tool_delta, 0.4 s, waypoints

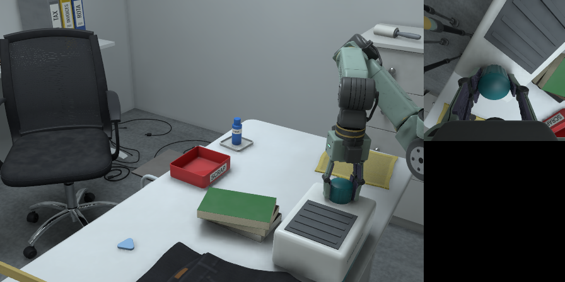R 310 570 885, 0 100 0, -100 0 -6, 52. Base. Camera 694, 0 45 90, 100 -1 0

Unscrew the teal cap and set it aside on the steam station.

R500500498500500410490 B500500500
